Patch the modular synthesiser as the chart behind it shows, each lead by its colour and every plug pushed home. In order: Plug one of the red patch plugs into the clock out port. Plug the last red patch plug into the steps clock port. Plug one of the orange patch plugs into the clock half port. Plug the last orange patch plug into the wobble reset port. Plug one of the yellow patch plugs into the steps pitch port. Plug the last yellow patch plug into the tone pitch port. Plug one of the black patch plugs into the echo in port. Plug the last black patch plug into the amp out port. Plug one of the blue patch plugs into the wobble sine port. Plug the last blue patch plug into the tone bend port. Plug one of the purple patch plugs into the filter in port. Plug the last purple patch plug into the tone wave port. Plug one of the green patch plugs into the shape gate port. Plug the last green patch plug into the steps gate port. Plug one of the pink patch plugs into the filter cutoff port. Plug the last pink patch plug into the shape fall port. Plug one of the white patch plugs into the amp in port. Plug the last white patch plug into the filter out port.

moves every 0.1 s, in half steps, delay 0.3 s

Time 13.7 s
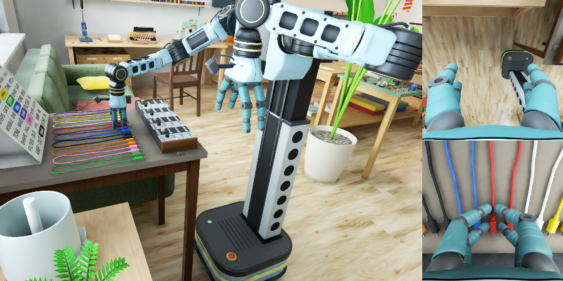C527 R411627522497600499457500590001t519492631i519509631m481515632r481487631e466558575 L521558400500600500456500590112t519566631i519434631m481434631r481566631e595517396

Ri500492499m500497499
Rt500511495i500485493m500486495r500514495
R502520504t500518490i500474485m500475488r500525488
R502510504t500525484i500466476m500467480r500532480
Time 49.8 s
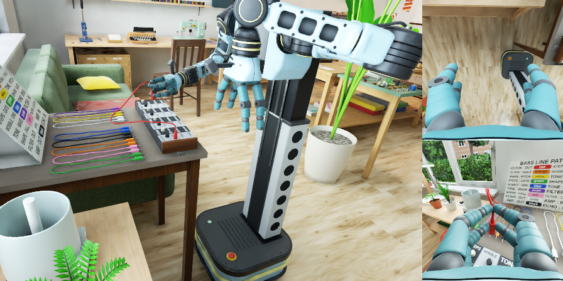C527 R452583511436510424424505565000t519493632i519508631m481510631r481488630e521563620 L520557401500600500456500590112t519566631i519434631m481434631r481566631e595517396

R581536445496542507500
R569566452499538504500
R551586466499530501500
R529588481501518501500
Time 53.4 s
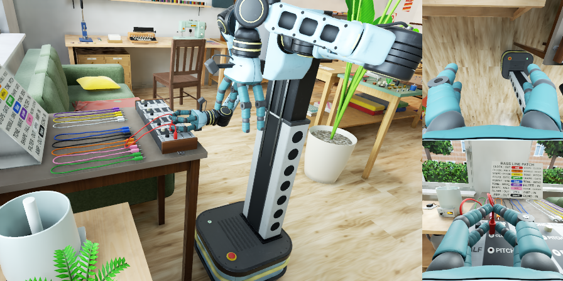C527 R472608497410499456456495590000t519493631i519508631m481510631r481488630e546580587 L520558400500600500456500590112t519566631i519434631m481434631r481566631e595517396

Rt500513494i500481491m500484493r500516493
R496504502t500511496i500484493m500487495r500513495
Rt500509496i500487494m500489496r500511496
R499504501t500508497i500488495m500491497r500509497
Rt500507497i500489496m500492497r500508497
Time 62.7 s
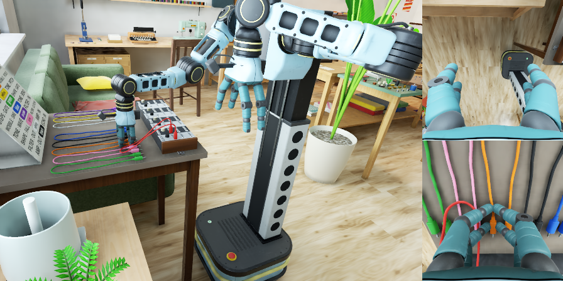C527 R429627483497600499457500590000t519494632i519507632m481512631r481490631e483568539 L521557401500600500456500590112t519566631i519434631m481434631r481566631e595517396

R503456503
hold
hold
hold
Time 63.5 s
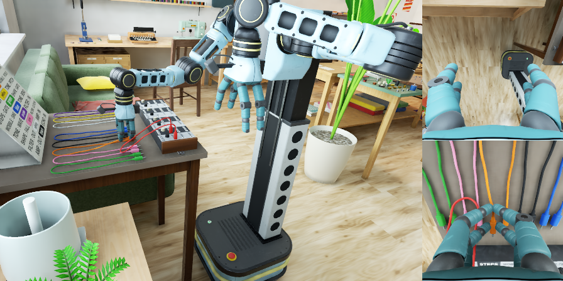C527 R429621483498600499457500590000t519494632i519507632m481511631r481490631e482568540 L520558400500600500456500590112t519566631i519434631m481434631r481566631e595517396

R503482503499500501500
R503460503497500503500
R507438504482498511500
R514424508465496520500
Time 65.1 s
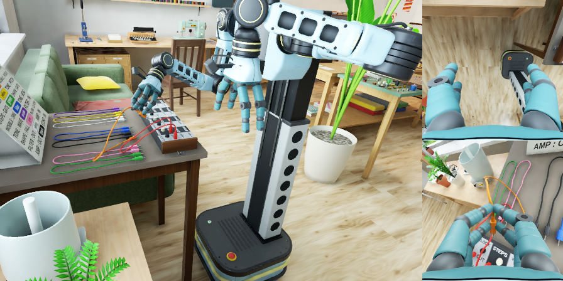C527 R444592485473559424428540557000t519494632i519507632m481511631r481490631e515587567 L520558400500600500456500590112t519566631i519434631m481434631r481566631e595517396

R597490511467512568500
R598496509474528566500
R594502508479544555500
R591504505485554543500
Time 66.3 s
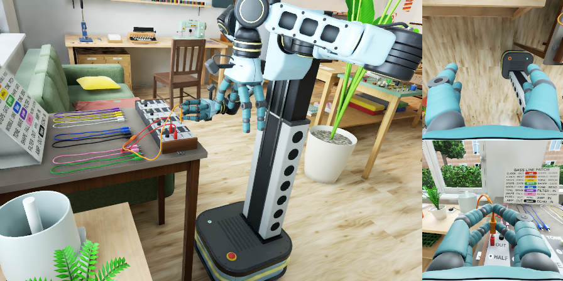C527 R484595487414500449449500586000t519494632i519507632m481511631r481490631e563572583 L521558400500600500456500590112t519566631i519434631m481434631r481566631e595517396

R500512503
hold
hold
hold
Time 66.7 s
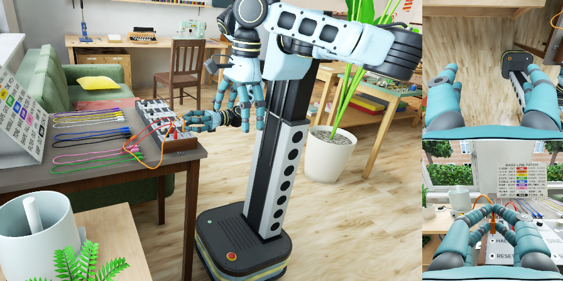C527 R485604488410500456456500590000t519494632i519507632m481511631r481490631e562574577 L520558400500600500457500590112t519566631i519434631m481434631r481566631e595517396

hold
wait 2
R501502501499500501500
R501508501499500504500
R501512501499500507500
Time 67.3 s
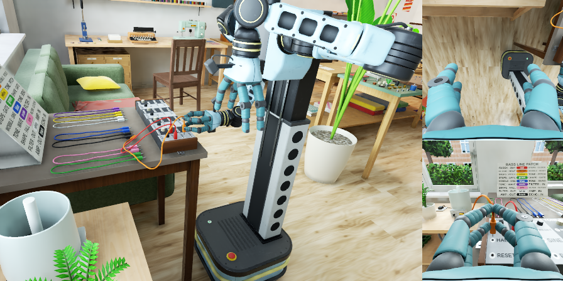C527 R486604488410500456456500590000t519494632i519507632m481511631r481490631e562574577 L520558400500600500456500590112t519566631i519434631m481434631r481566631e595517396

R501514501499500507500
R501516501
R500514503
R500514503
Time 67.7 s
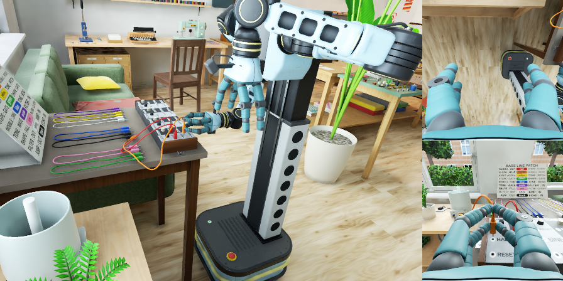C527 R486606487410498456456499590000t519494632i519507632m481511631r481490631e560575577 L520558400500600500456500590112t519566631i519434631m481434631r481566631e595517396

R500514503
R500512503
hold
hold
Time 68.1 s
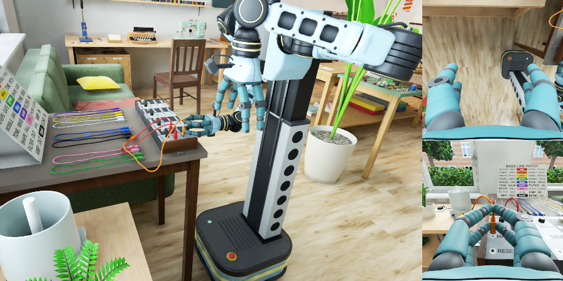C527 R486608487410496456456499590000t519494632i519507632m481511631r481490631e558577577 L520558400500600500456500590112t519566631i519434631m481434631r481566631e595517396

hold
hold
R497502500t499521488i500469481m500472484r500528484
R494504497t499516491i500475486m500478489r500522489
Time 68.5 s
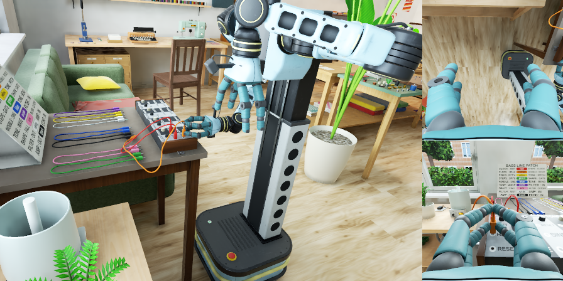C527 R486609487410496456456499590000t519494632i519507632m481511631r481490631e558577576 L520558400500600500456500590112t519566631i519434631m481434631r481566631e595517396

Rt500513494i500480490m500482492r500517492
Rt500511495i500483492m500485494r500514494
Rt500510495i500485493m500488495r500512495
Rt500509496i500487494m500489496r500510496
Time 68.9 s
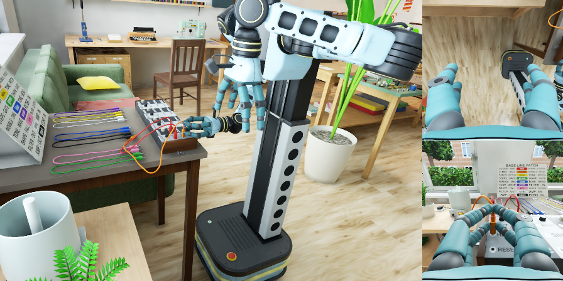C527 R485609487410496456456499590000t519494632i519507632m481512631r481490631e558577576 L520558400500600500456500590112t519566631i519434631m481434631r481566631e595517396

Rt500508497i500488495m500490497r500509497
Rt500507497i500489496m500491497r500508497
Rt500516492i500476487m500478489r500521489
Rt500528481i500460468m500461472r500538472
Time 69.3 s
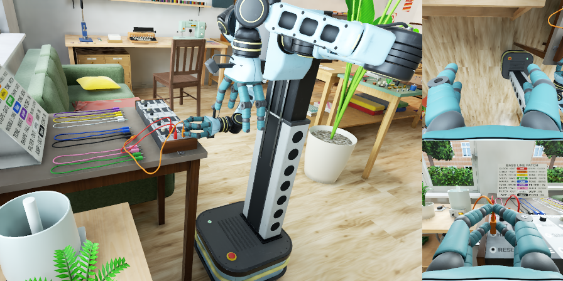C527 R485609487410496456456499590000t519494632i519507632m481512631r481489631e557577576 L521558400500600500456500590112t519566631i519434631m481434631r481566631e595517396

Rt500538468i500451445m500450451r500548451
R496504502t499538467i500451444m500451450r500548450
R497508503t499536469
R499514501i500452445
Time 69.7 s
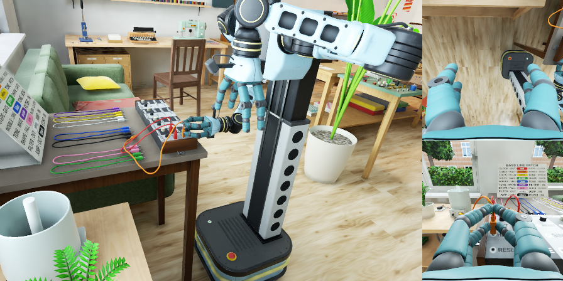C527 R485609487410496456456499590000t519495632i519506632m481511631r481490631e557577576 L521558400500600500456500590112t519566631i519434631m481434631r481566631e595517396

R499518501
R497522500
R496522502
hold
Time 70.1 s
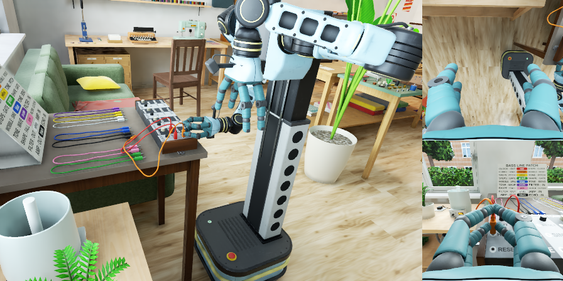C527 R485610487410496456456499590000t518497630i519505632m481511631r481490631e557577576 L521557400500600500456500590112t519566631i519434631m481434631r481566631e595517396

R496514502501500499500
hold
hold
hold
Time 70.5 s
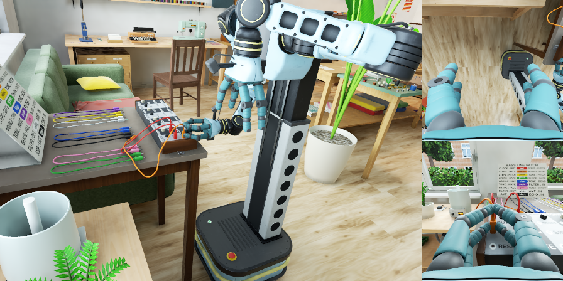C527 R485611487410495456456499590000t518497630i519505632m481511631r481491631e556578575 L521557401499600500456500590112t519566631i519434631m481434631r481566631e595517396

hold
hold
R497510500501500499500t500534471
R499508501500500500500t500528478i500457458m500456462r500543462
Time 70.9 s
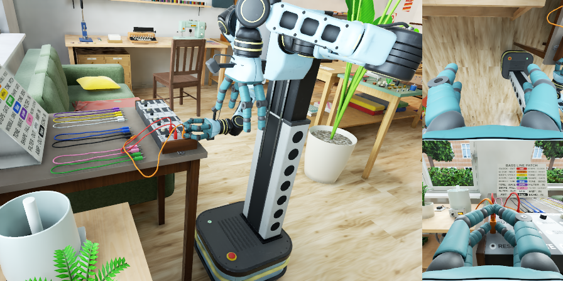C527 R485611487410495456456499590000t518497630i519505632m481511631r481490631e556578575 L521557401499600500456500590112t519566631i519434631m481434631r481566631e595517396

R499506501t500509493i500479485m500476486r500523486
R501504501t500491500i500505498m500500499r500498499
R503502503t500488501i500512499m500506500r500493500
R504496504i500512501m500506500r500493500
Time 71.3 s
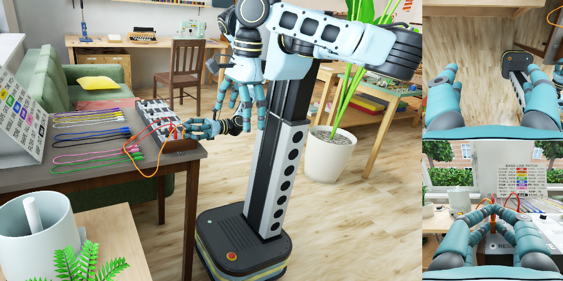C527 R486611487410495456456499590000t518497630i519505632m481511631r481490631e556578575 L521557401500600500456500590112t519566631i519434631m481434631r481566631e595517396

R510476507i500508501m500505500r500494500
R516452509500496500500m500502501r500498501
R512424514500478500500m500500501
R499406516503458500500m500499500r500501500
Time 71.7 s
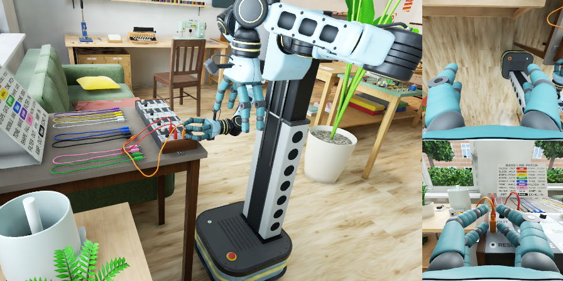C527 R486611487410495456456499590013t518485631i519515631m481516631r481484631e556578576 L520558400500600500456500590112t519566631i519434631m481434631r481566631e595517396

R477408516503442497500
R457420517505436491500
R438442516508436480500
R430460514510438468500
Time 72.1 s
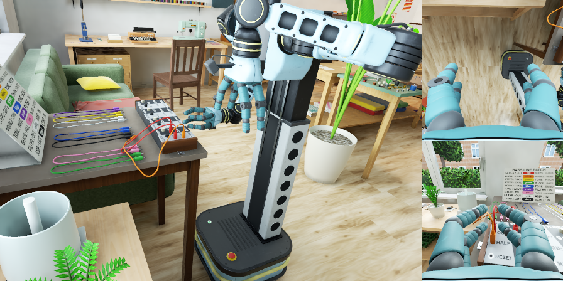C527 R487599489417497444444498583016t518484631i519516631m481517632r481483631e559574584 L520558400500600500456500590112t519566631i519434631m481434631r481566631e595517396

R424474511513442457500e475522483
R423482513515446451500m500499500
R421490514521450445500t500505498i500492497m500491497r500508497
R420496513525454444500t501500500i500499500m500499500r500501500
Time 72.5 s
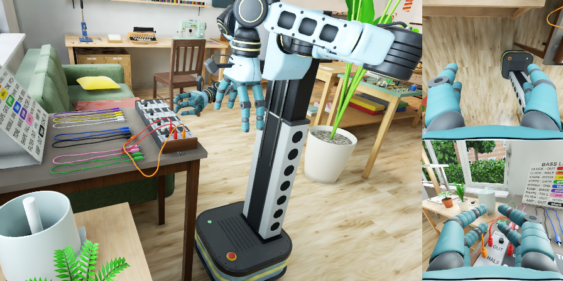C527 R477590490443509418418504557016t518484631i519516631m481516631r481483631e553573597 L520557400500600500456500590112t519566631i519434631m481434631r481566631e595517396

R418500511533462444500t500506498i500490496m500489496r500510496
R417500507542470446500t500498501i500502501m500502501r500498501
R421502506552480453500m500503501
R425502504561486461500m500506502
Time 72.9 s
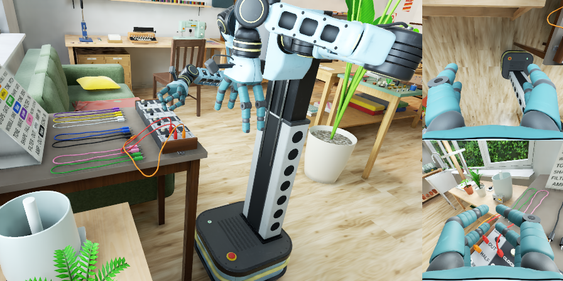C527 R465589491475531408409526533010t519486630i519513630m481512630r481487630e540581591 L520558400500600500456500590112t519566631i519434631m481434631r481566631e595517396

R432506502567490475500t500499501
R436508501572492485500
R441514499572492496500
R443518499572492502500
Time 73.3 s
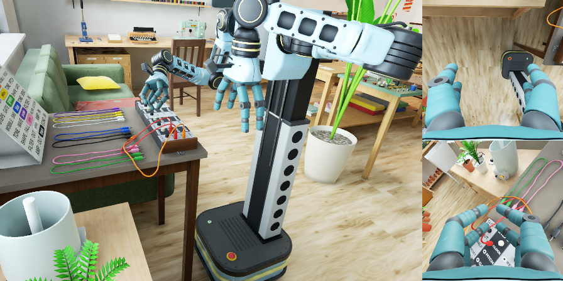C527 R452590492499560420415541532013t519485631i519514630m481514631r481486630e510584584 L520558400500600500456500590112t519566631i519434631m481434631r481566631e595517396

R449528499571488509500
R453538497570484513500
R459554497570480516500
R465566497566478515500
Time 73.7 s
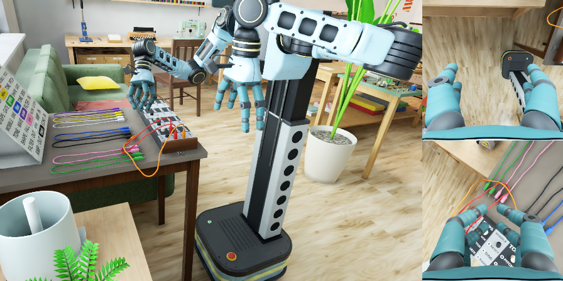C527 R442594492505587451414528542013t519485631i519514631m481515631r481485631e487577574 L520558400500600500456500590112t519566631i519434631m481434631r481566631e595517396

R469570501550484511500
R475566504530492506500
R483544506
R493524504
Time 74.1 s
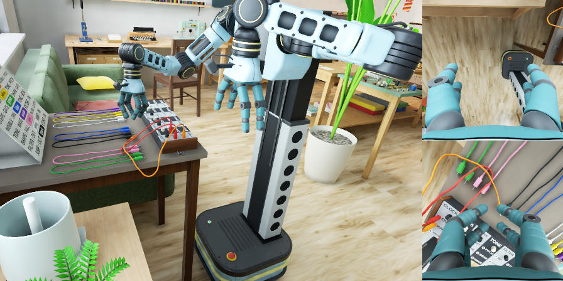C527 R434603492501599489408505539013t519485631i519514631m481515631r481485631e475568562 L520558400500600500456500590112t519566631i519434631m481434631r481566631e595517396

hold
hold
hold
R501498501500500500500
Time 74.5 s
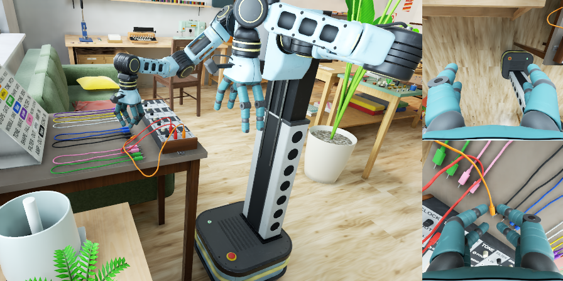C527 R431611493499600498407500537013t519485631i519514631m481515631r481485631e473566557 L520558400500600500456500590112t519566631i519434631m481434631r481566631e595517396

hold
R503508500499494501500t500499500i500502501m500502500r500498501
R506528497493486502500
R510548495489478503500
R510558495489474503500t500499500i500501500r500499500
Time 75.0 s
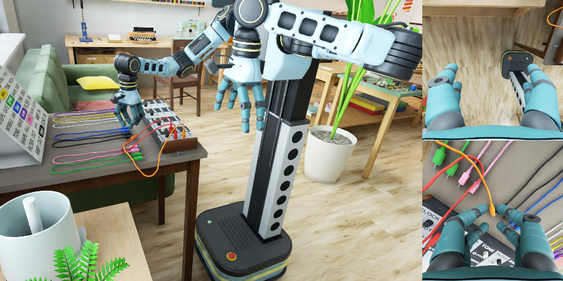C527 R431611493499600498407500537013t519485631i519514631m481515631r481485631e473566557 L520558400500600500456500590112t519566631i519434631m481434631r481566631e595517396

R510558495489476503500
R504552496
R503548497
R500544500
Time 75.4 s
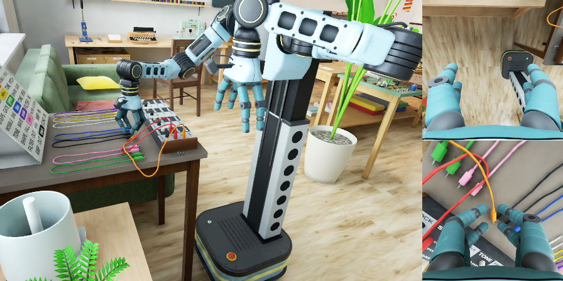C527 R432617491498600494404500528016t519484631i519516631m481517631r481484631e475568559 L520558400500600500456500590112t519566631i519434631m481434631r481566631e595517396

R501536501t500506500i500495500m500495500r500505500
R501524501
Rt500506500i500495500
R500520503t500506500i500495500m500495500r500505500
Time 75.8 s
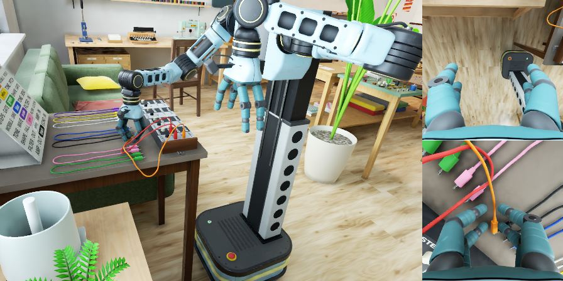C527 R433626490498600491402500521017t519483631i519516631m481517631r481484631e477570559 L520558400500600500456500590112t519566631i519434631m481434631r481566631e595517396

Rt500506500i500495500r500505500
Rt500506500i500495500m500499500
Rt500506500i500494500
Rt500507499i500493499
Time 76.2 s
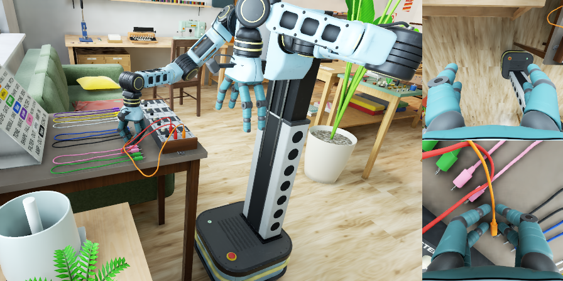C527 R433626490498600491402500521004t519490631i519511631m481516631r481485631e477570558 L521557401499600500456500590112t519566631i519434631m481434631r481566631e595517396

Rt500503499i500497499m500499500r500505500
Rt500508496i500489495m500492498r500507498
R497514503t500516491i500477488m500480492r500519492
R497502503t500523486i500467479m500470484r500529484
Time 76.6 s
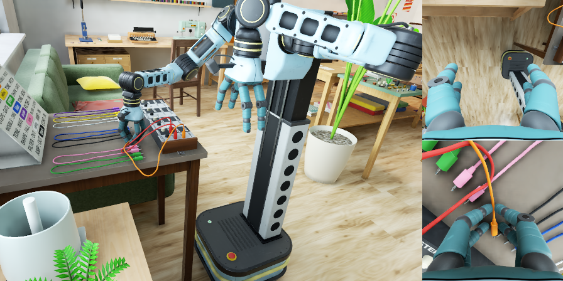C527 R433626490498600492402500521000t519494633i519510633m481517631r481486631e477570558 L521558400500600500456500590112t519566631i519434631m481434631r481566631e595517396

R503482503t500524485i500465477m500470484r500527484
R503460503i500467478
R503452503
R503464503
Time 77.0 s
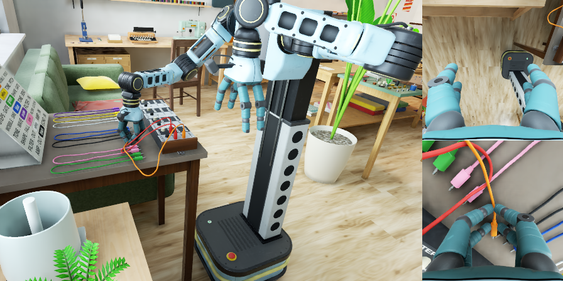C527 R433627490498600492402500521000t519496632i519508632m481514629r481491629e477570558 L520558400500600500456500590112t519566631i519434631m481434631r481566631e595517396

hold
hold
hold
hold
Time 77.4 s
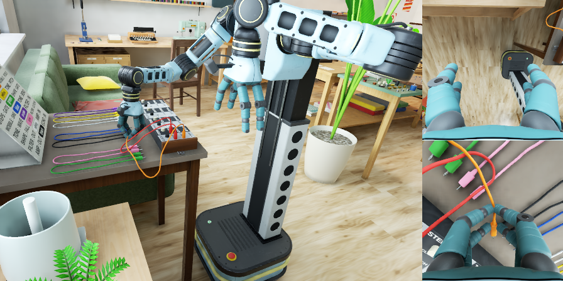C527 R433621490498600491402500521000t519496631i519507632m481513629r481491629e476570560 L520558400500600500456500590112t519566631i519434631m481434631r481566631e595517396

hold
R502478504496502502500
R500456506490508502500
R502434510475520507500e505510548
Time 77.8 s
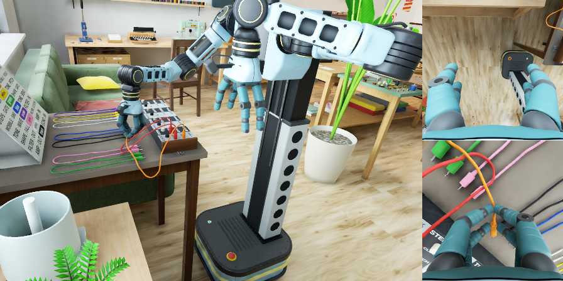C527 R433620490498600491402500521000t519496631i519507632m481513630r481491629e476569560 L520558400500600500456500590112t519566631i519434631m481434631r481566631e595517396

R506428514459532509500
R512428519445538512500
R516432523440540512500
R518438525438538514500
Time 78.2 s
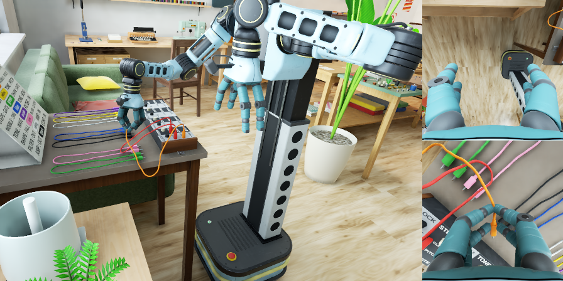C527 R433613491495598483404500528000t519496631i519507632m481513630r481491629e476570563 L520558400500600500456500590112t519566631i519434631m481434631r481566631e595517396

R521442525437534515500
R524448525436530517500
R528454526436524519500
R534458528437520524500
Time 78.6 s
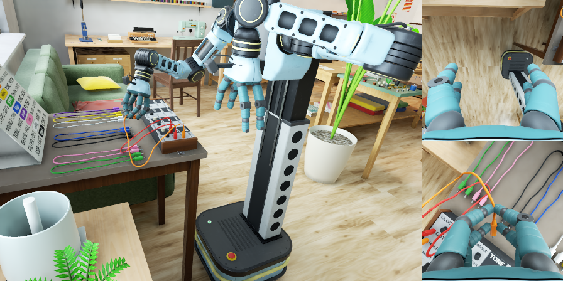C527 R435602493481587454412506548000t519496631i519507632m481513630r481491629e485576578 L520557400500600500456500590112t519566631i519434631m481434631r481566631e595517396

R538462530437514529500
R546468532440510535500
R552474532443508540500
R561482535449510549500
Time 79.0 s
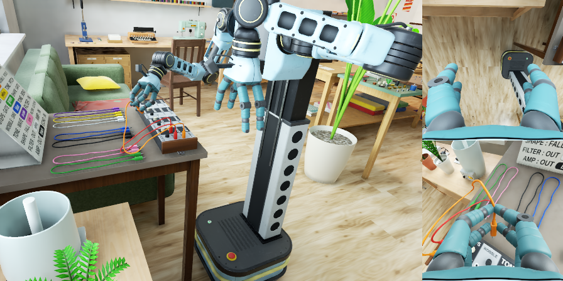C527 R439593497464562430418515555000t519496631i519507632m481513630r481491629e502580592 L520558400500600500456500590112t519566631i519434631m481434631r481566631e595517396

R569488537455512554500
R579496538465520555500
R585504538475530550500
R583514531486544536500
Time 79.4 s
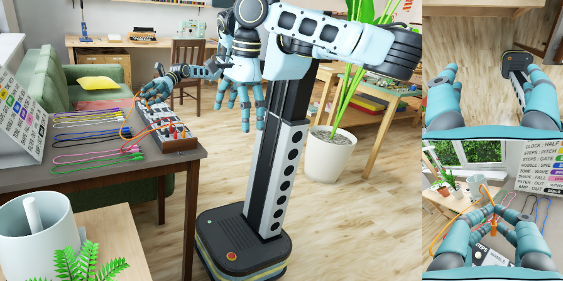C527 R447588501450528418417513555000t518496631i519507632m481513629r481491629e522578604 L520558400500600500456500590112t519566631i519434631m481434631r481566631e595517396

R575524526492556520500
R554544515497564509500
R536560509500564503500
R520568502500550500500
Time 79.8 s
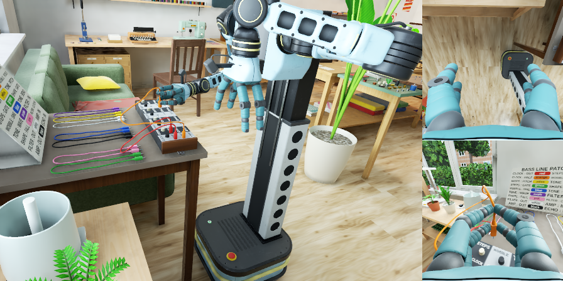C527 R460589507432502427427500568000t518496631i519507632m481513629r481491629e543572606 L520557401500600500456500590112t519566631i519434631m481434631r481566631e595517396

R510566501499530499500
R503546503
R500524503
hold
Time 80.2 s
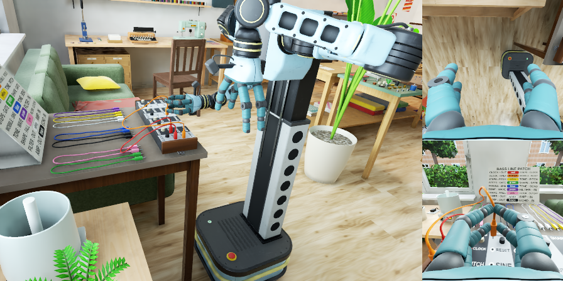C527 R466598509412499453453499588000t518496631i519507632m481513629r481491629e566569584 L521558400500600500456500590112t519566631i519434631m481434631r481566631e595517396

hold
hold
hold
hold
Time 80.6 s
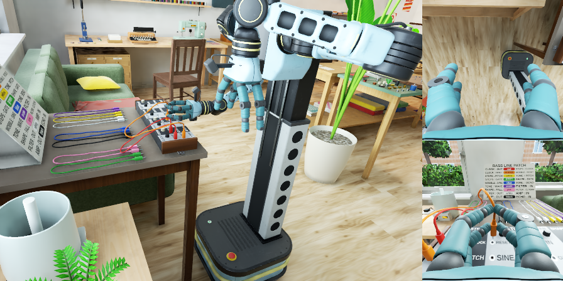C527 R466603509410500456456500590000t518496631i519507632m481513629r481491629e566570581 L520558401500600500457500590112t519566631i519434631m481434631r481566631e595517396

hold
R500500503t500522487
hold
hold
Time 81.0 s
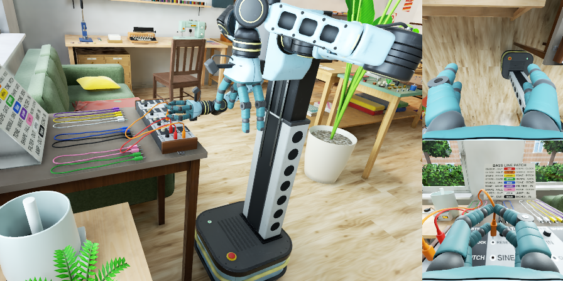C527 R466602509410500456456500590000t518496631i519507632m481513629r481491629e566570581 L520558400500600500456500590112t519566631i519434631m481434631r481566631e595517396

hold
R500502503503500500500
R500506500504500501500
R501508499507500501500
R501512499507500501500
R501512499506500500500
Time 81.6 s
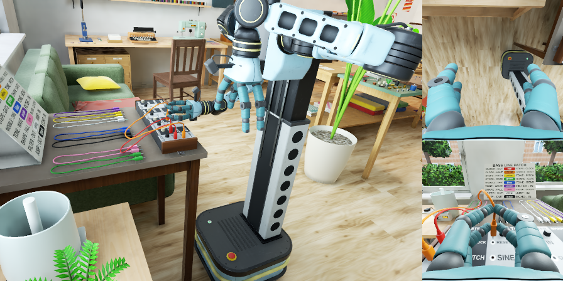C527 R466603509410500456456500590000t518496631i519507632m481513629r481491629e566570581 L520558400500600500456500590112t519566631i519434631m481434631r481566631e595517396

R500514500
R500514503
R500516503
R500514503
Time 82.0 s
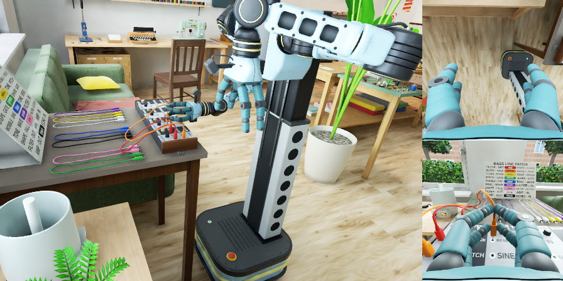C527 R466604509410501456456496590000t518496631i519507632m481513629r481491629e566570580 L520558400500600500456500590112t519566631i519434631m481434631r481566631e595517396

R501510501
R501510501
hold
R499500501
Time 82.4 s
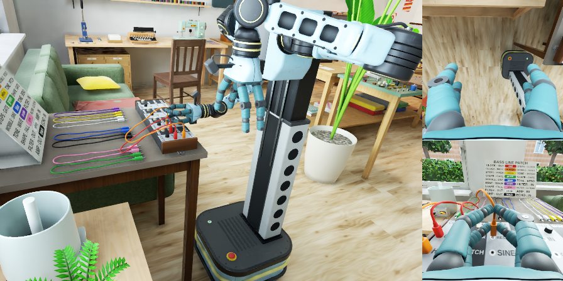C527 R466607509410501456456496590000t518496631i519507632m481513629r481491629e565571580 L520558400500600500456500590112t519566631i519434631m481434631r481566631e595517396

hold
hold
hold
hold
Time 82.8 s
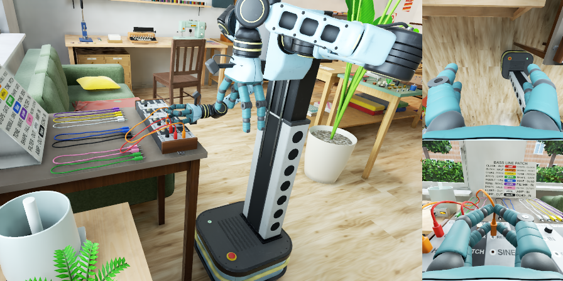C527 R466607509410501456456496590000t519496631i519507632m481513630r481491629e565571580 L521558400500600500456500590112t519566631i519434631m481434631r481566631e595517396

hold
R500500503
R500496503
R499494501499500499500
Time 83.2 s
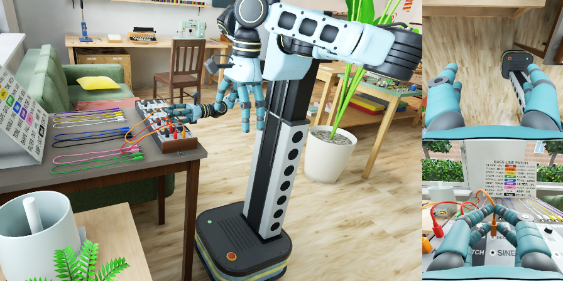C527 R466606508410501456456496590000t518496631i519507632m481513630r481491629e565571580 L520558400500600500456500590112t519566631i519434631m481434631r481566631e595517396

R494496497
R494500497
R496506499
R497510500
